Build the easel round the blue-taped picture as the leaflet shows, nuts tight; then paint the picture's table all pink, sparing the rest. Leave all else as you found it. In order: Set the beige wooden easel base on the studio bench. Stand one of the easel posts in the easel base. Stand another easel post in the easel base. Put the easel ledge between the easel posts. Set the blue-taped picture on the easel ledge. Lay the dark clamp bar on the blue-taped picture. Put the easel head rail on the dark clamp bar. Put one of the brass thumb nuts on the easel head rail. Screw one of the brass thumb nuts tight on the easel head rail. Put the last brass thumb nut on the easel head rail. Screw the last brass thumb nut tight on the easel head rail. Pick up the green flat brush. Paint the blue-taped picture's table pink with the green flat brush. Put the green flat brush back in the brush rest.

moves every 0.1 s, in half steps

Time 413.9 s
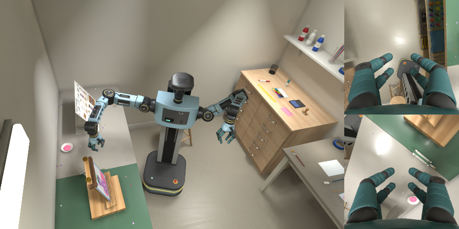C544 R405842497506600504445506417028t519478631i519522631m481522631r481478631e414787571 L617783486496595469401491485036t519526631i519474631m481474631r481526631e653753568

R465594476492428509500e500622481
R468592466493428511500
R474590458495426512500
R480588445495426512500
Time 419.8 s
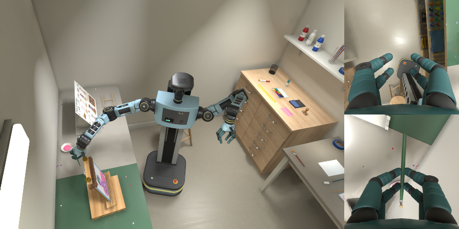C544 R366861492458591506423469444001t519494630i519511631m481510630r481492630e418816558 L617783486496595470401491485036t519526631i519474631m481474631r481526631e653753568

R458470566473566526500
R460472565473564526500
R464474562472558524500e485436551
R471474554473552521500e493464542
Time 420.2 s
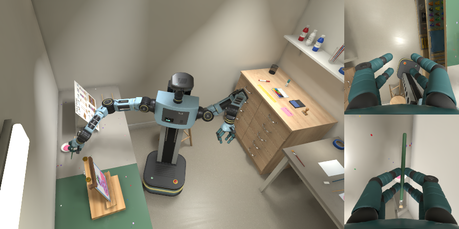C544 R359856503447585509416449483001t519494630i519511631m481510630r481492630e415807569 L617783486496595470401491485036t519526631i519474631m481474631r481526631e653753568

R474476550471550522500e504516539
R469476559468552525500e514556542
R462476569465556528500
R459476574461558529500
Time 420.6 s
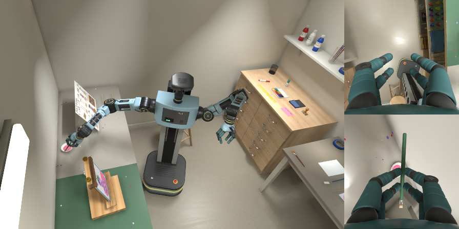C544 R353852513438578510425438521001t519494630i519511631m481510630r481492630e417812576 L617783486496595470401491485036t519526631i519474631m481474631r481526631e653753568

R460478572459558530500
R462480569458556533500
R463482567458554533500t500525484i500459468
R464484564456552533500
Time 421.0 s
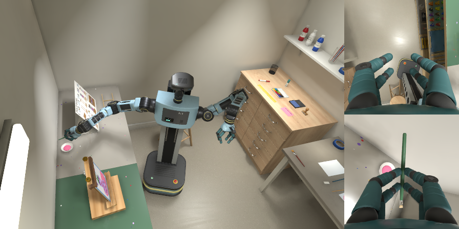C544 R345848525429569513450437560001t519494630i519511631m481510630r481492630e421822582 L617783486496595470401491485036t519526631i519474631m481474631r481526631e653753568

R465486560454550532500e524540522
R464490558452548533500e525538517
R465492554450546533500e525538513
R463496548448544534500e527540506
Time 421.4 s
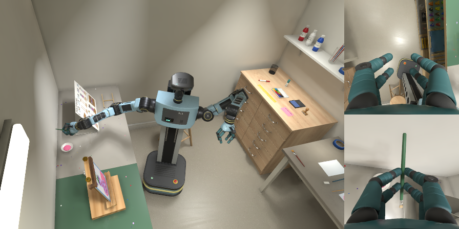C544 R338845535420558516483454587001t519494630i519511631m481510630r481492630e425829586 L617783486496595469401491485036t519526631i519474631m481474631r481526631e653753568

R464502539446542534500e525538498
R464508531446540534500
R463522514447536532500
R457540491451532531500
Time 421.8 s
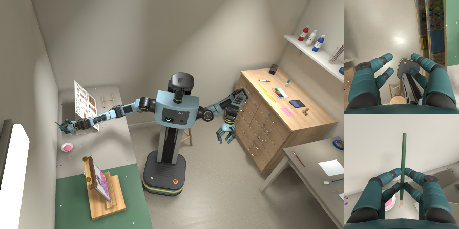C544 R330847540414547518513485598001t519494630i519511631m481510630r481492630e429836584 L617783486496595469401491485036t519526631i519474631m481474631r481526631e653753568

R460552469461524523500e509528438
R470554453477512514500e508524428
R483542455e507518439
R496524470
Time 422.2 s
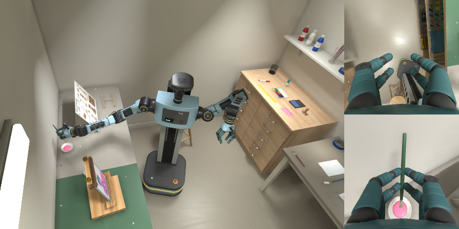C544 R325855533412543520522500598001t519494630i519511631m481510630r481492630e430840573 L617783486496595469401491485036t519526631i519474631m481474631r481526631e653753568

hold
R503502497
R502500499
hold
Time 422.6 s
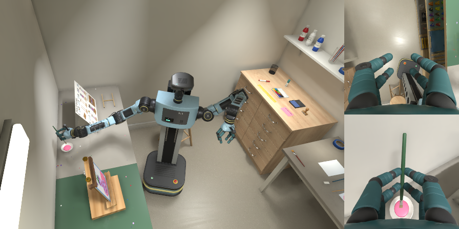C544 R325856532412543519521500598001t519494630i519511631m481510630r481492630e431840572 L617783486496595469401491485036t519526631i519474631m481474631r481526631e653753568

R504508499
R507524496503498501500
R509542495504498501500
R511550494506498498500e518520486
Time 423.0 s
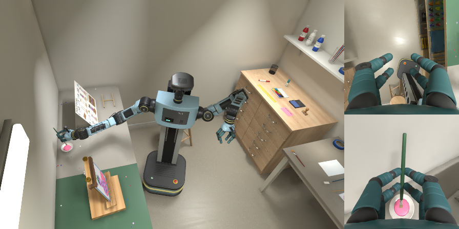C544 R326861531411542519520498598001t519494630i519511631m481510630r481492630e432841571 L617783486496595469401491485036t519526631i519474631m481474631r481526631e653753568

R510546497506498498500e519520481
R508534498
R504522499
R503516501
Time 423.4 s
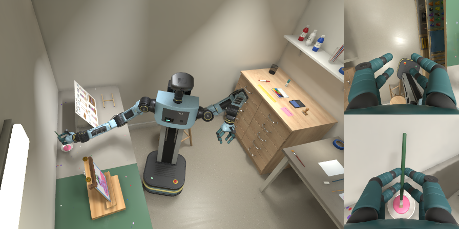C544 R327867531412542519519496598001t519494630i519511631m481510630r481492630e434844569 L617783486496595469401491485036t519526631i519474631m481474631r481526631e653753568

R501510502
hold
hold
Rt500525485i500459467
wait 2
R501496504
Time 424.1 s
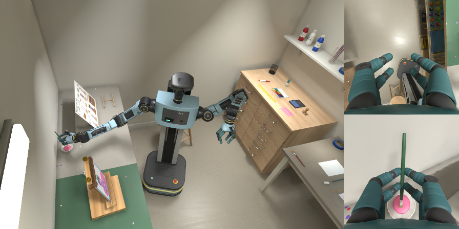C544 R326869531412542519519496598001t519494631i519511631m481510630r481492630e434844568 L617783486496595469401491485036t519526631i519474631m481474631r481526631e653753568

hold
hold
R503498503
hold
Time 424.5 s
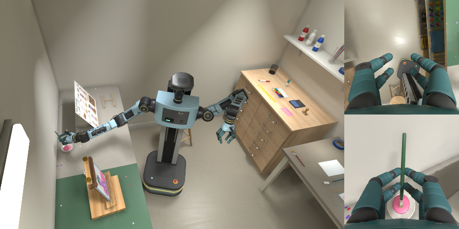C544 R327868531412542519519496598001t519494631i519511631m481510630r481492630e435844568 L617783486496595469401491485036t519526631i519474631m481474631r481526631e653753568

hold
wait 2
R501498502499500498500
hold
hold
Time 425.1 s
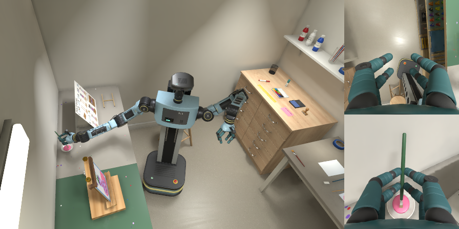C544 R327868531412543519519496598001t519494631i519511631m481510630r481492630e435844569 L617783486496595469401491485036t519526631i519474631m481474631r481526631e653753568

hold
R501500502
hold
R501500502
R501500502
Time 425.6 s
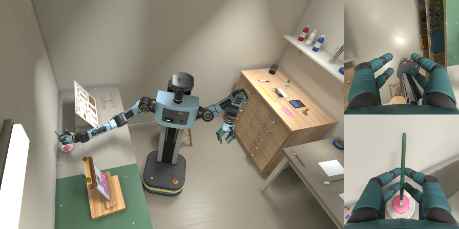C544 R326869531412543519519496598001t519494631i519511631m481510630r481492630e434844568 L617783486496595469401491485036t519526631i519474631m481474631r481526631e653753568

hold
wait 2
R503498501499498503500
hold
hold
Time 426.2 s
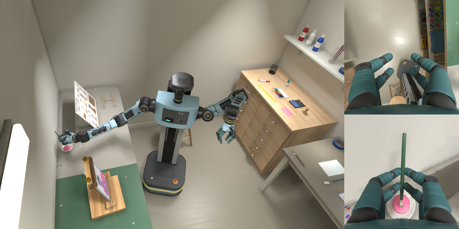C544 R326869531411543518519496598001t519494631i519511631m481510630r481492630e435844569 L617783486496595469401491485036t519526631i519474631m481474631r481526631e653753568

R503498501501500502500
hold
Rt500524486
hold
hold
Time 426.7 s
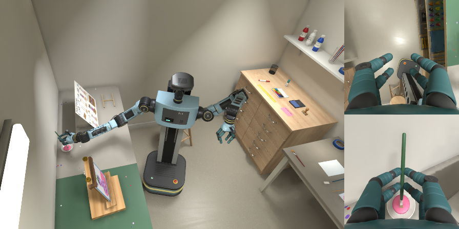C544 R327869531411542519519496598001t519494631i519511631m481510630r481492630e435844569 L617783486496595469401491485036t519526631i519474631m481474631r481526631e653753568

R501500502499500498500
R501502502499502498500
hold
hold
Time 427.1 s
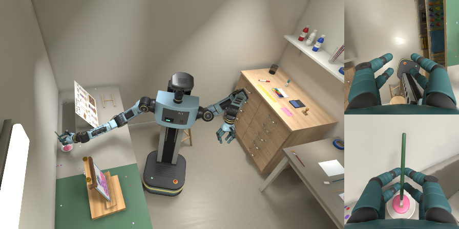C544 R327869531412543519520496598001t519494631i519511631m481510630r481492630e435844568 L617783486496595469401491485036t519526631i519474631m481474631r481526631e653753568

R501498502
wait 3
R501498502502500499500
hold
hold
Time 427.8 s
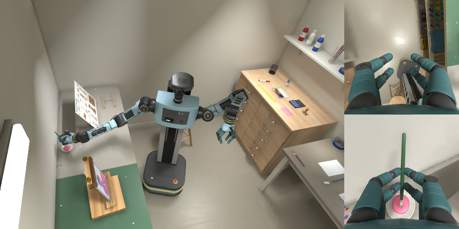C544 R326869531412543520520495598001t519494631i519511631m481510630r481492630e435844568 L617783486496595469401491485036t519526631i519474631m481474631r481526631e653753568

R503498501
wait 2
R503498501498500501500
R503500501
R503500501498498501500
hold
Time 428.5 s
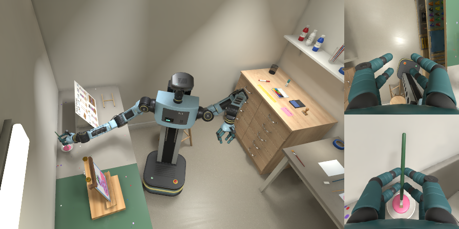C544 R327870531412543519519496598001t519494631i519511631m481510630r481492630e435844568 L617783486496595469401491485036t519526631i519474631m481474631r481526631e653753568

hold
hold
R501500502500502500500
hold
R501500502
